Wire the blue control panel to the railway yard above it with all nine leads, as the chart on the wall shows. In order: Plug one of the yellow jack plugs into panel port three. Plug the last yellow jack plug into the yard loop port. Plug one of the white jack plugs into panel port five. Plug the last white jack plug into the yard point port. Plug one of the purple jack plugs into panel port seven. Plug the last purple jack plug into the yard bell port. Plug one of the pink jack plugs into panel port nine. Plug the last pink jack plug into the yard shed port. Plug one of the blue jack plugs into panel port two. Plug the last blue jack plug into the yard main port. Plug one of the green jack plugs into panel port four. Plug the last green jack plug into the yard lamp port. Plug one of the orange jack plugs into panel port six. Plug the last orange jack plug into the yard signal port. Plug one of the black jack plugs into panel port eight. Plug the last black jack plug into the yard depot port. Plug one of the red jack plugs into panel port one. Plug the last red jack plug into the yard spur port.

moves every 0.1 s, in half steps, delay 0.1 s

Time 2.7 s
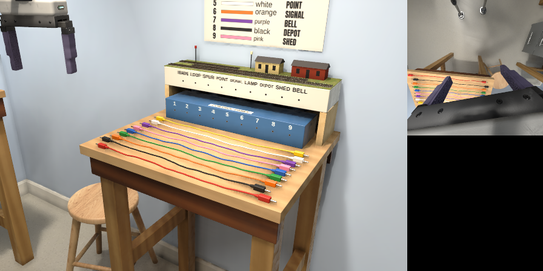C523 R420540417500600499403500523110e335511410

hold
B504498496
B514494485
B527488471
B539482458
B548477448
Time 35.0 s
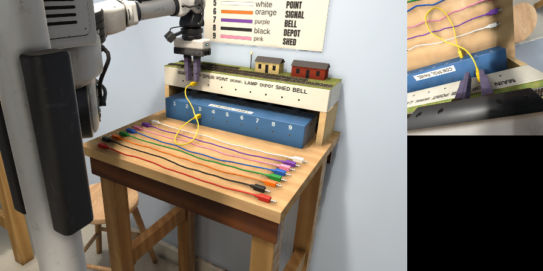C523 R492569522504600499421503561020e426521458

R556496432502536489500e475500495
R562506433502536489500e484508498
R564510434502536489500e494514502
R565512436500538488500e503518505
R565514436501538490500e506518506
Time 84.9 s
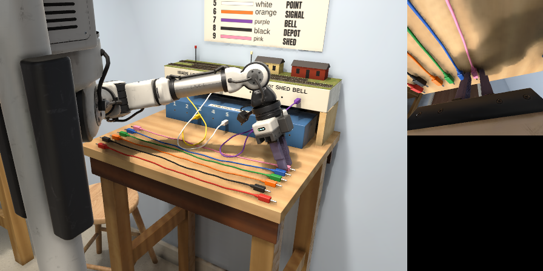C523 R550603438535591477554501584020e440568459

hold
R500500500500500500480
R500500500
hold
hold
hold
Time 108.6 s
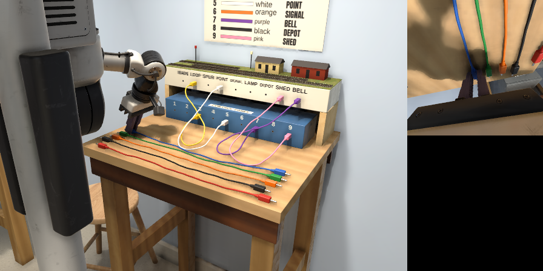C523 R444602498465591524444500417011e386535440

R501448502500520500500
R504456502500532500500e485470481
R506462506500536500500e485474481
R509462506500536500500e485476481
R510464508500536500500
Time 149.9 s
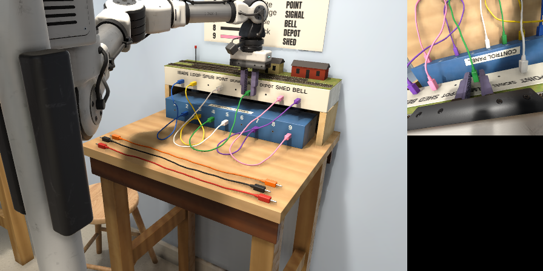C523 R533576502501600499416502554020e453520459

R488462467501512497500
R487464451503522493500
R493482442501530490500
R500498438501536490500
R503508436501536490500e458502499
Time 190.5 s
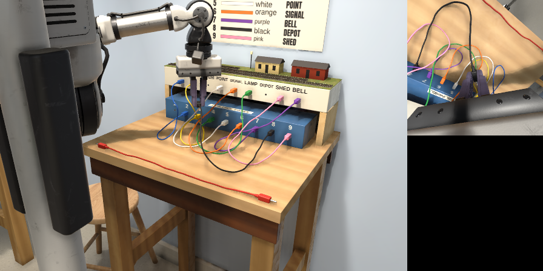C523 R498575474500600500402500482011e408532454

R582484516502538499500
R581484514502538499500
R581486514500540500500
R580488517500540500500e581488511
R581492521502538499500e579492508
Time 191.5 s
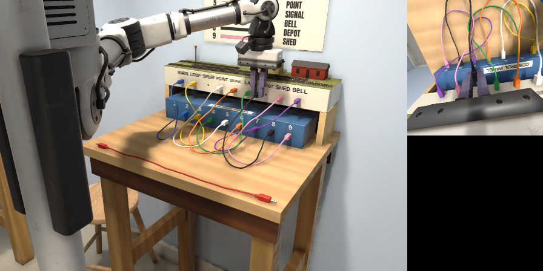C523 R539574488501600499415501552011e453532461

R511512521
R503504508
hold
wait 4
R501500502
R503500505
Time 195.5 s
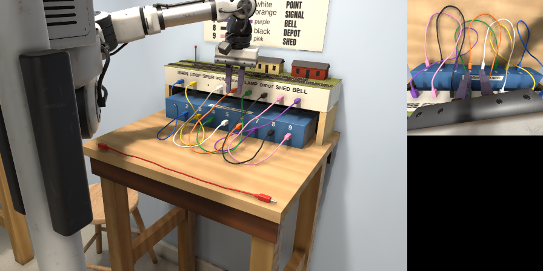C523 R515571485497599512402495519020e427527459

R406520485509464503500e420484476
R406520485509464503500e418462466
R406518485511464502500e421470463
R407518482511464502500e426488464
R407520482509464503500e428496463
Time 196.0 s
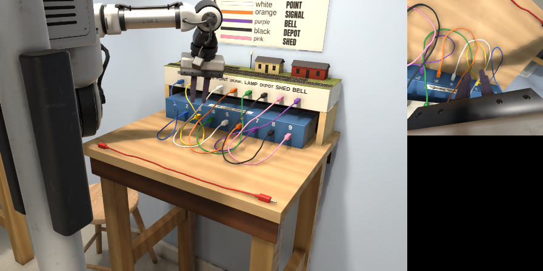C523 R490576481490598519401493485020e406522451

R405520483509464503500
R405518483509464503500
R407518482509464503500
R408518484509466503500
R408518484512466504500e443496449
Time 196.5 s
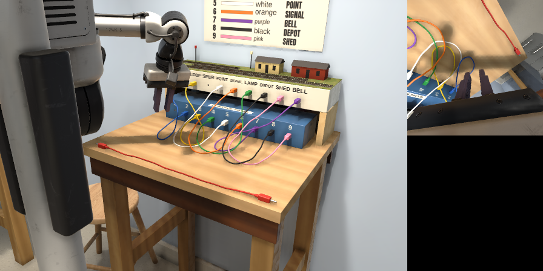C523 R468581477481595523411493455020e391523442

R407518482512464504500e442494445
R406520480511464502500e444500441
R407522482509464503500e447504441
R412526483509466503500e454506444
R422528484509470503500
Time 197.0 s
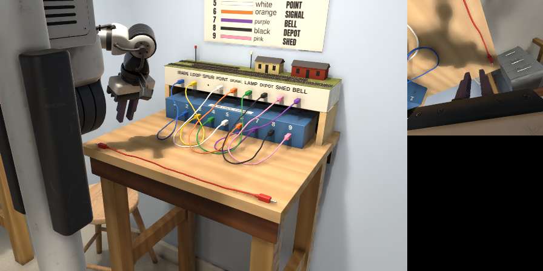C523 R443586472470592525430497428020e376523426

R444530487507478503500
R464528493503486501500
R483518497
R494506499
hold
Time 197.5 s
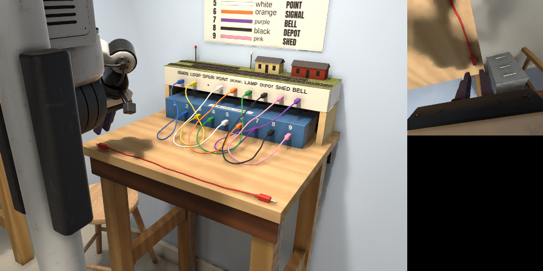C523 R429593470465591523444500417020e369526418

hold
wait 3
R500516500501498502500
R499530498
R499538498500498500500
R499538498e502518506
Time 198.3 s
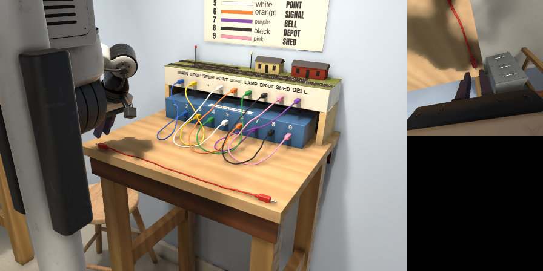C523 R429597469464590523445500416020e369529419

R500534500502498499500e501512504
R500524500
R500512500
hold
hold
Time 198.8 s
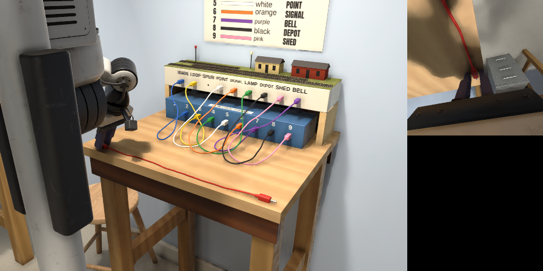C523 R429604469464590523446501416020e369531420

R500500500498500501480
hold
R500500500500500500500
hold
hold
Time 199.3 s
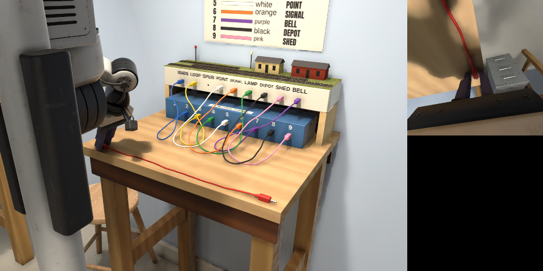C523 R429604469464590523446500416013e369531420

hold
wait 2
R500474500500504500500
R501446502500510500500
R502434503500520500500
R505438508500530500500e491464472
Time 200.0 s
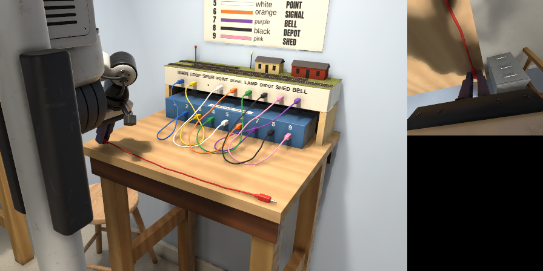C523 R429598470465590524443500418011e369529418

R511442517500536500500e492466474
R515446523500538500500e494476480
R519452533500538500500e499484491
R524458540500538500500
R529466548500538500500
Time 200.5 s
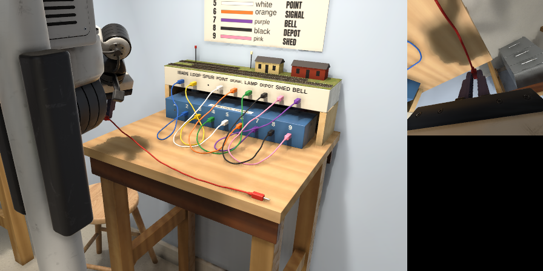C523 R433582476476590535418500443011e368521413

R531476551500538500500
R532484553500536500500
R533488555502536499500e511506521
R533490555502538499500e511506521
R535490554500538500500e511510524
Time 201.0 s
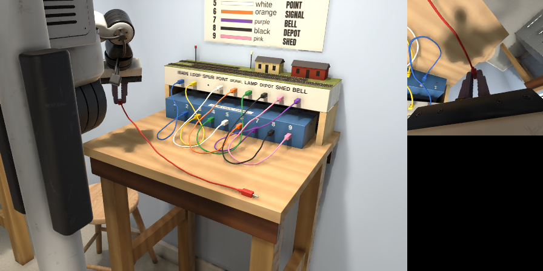C523 R442576490489590542403501474011e370522419

R535492554500538500500e512514526
R535492554500538500500e515512526
R532490553502538499500
R534490552502536499500
R534492552500536500500
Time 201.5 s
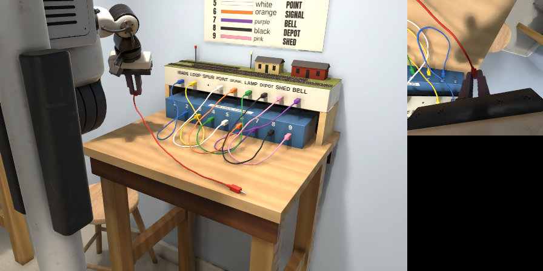C523 R450574502503590543400501506011e374525425

R535492554500538500500
R534492552502538499500e525512531
R533498550502538499500e524514530
R531512547500538500500e524522530
R529528541500534500500
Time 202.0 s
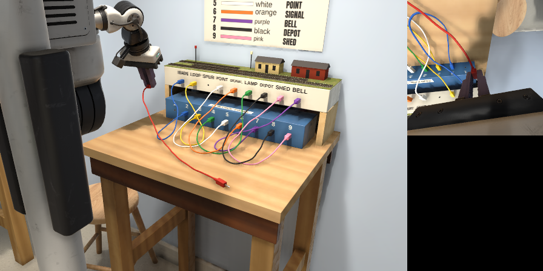C523 R459572516518590540408501540011e380529434

R519546528500520500500
R511558517
R505566508
R505564504e502526503
R515556497
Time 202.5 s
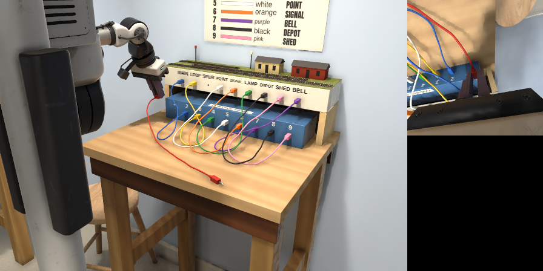C523 R464587523525590536416502554011e385540439

R526544492
R533532488
R533524488
R520512494
R507504500
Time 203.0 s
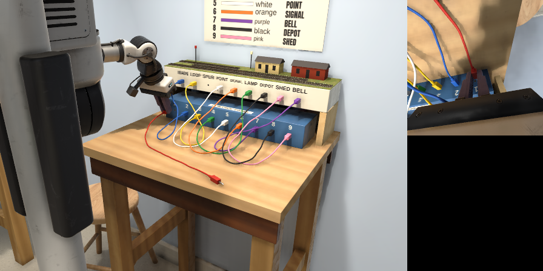C523 R470596521524590536416501554011e387543441

hold
hold
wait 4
R502498503
R504498507
R508498509
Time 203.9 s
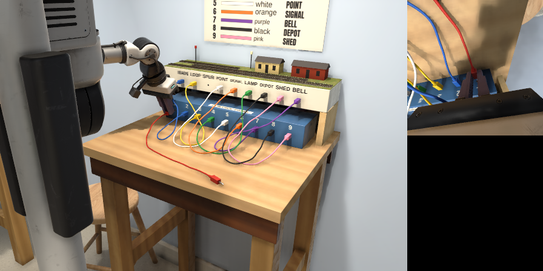C523 R472596522524590536416501554011e388544442

R508500509
R505500508
R507500510502502499500
R507500510
R508500512
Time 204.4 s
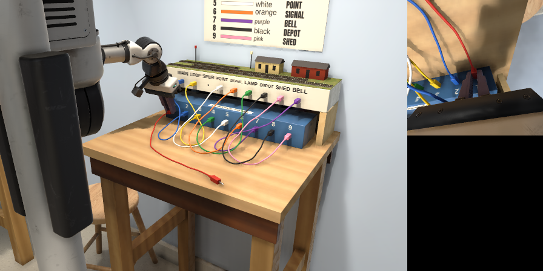C523 R473596524525590536416501554011e390544444

R508500512e510490508
R509500513e509492511
R510500515
hold
R503500505
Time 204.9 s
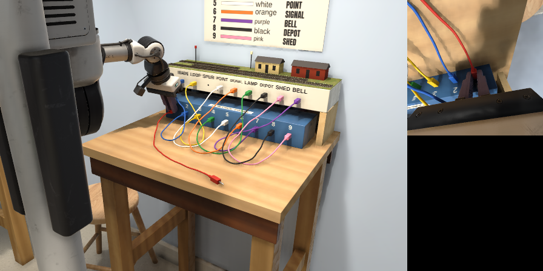C523 R474596526524590535416501554011e392543445

R501500502
R499500498
hold
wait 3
R500500500500500500514
R500500500500500500509
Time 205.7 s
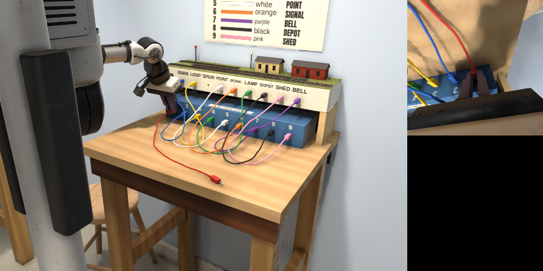C523 R474597526525590536416501554011e391543444

hold
hold
hold
hold
hold
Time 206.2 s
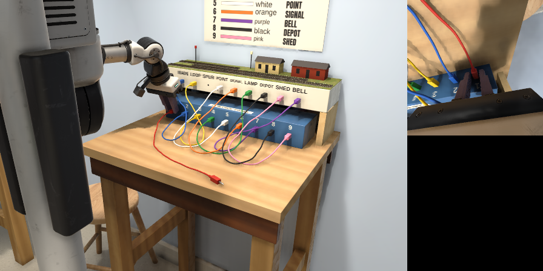C523 R474597525525590536416501554020e391543444

hold
R487480480
R475460459
R472450447499510503500
R476456442499520506500e464468466
R484462439499530510500e468472469
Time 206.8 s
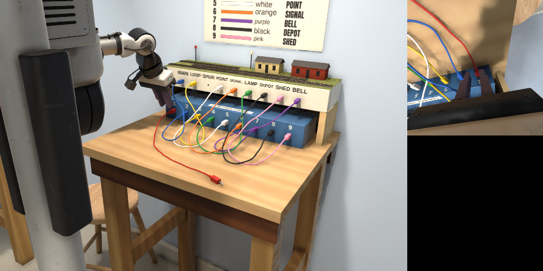C523 R469587515526590535420500560020e383539438

R492468436498534511500e476476475
R502476434498536511500
R511486433498536511500
R521494434499536510500
R527500435499536510500
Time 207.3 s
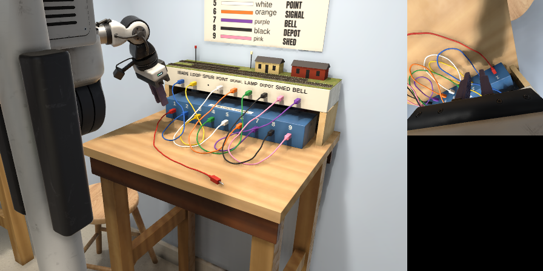C523 R469582500526593527441493580020e379535433

R529504435498536511500e505490504
R530506437498536511500e506488506
R532508436499536510500e511494510
R533508438499536510500e512492511
R533506438498536508500
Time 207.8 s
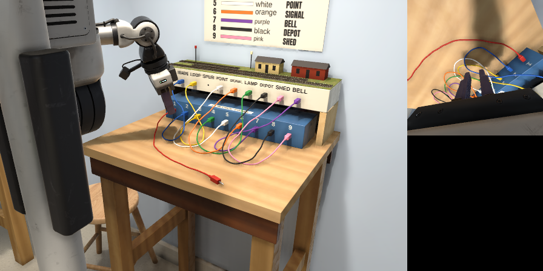C523 R477583482525595519471489595020e380533434

R530506437497536509500
R530506437498536511500
R532506439499536510500e525486520
R532506439499536510500
R532508439499536510500
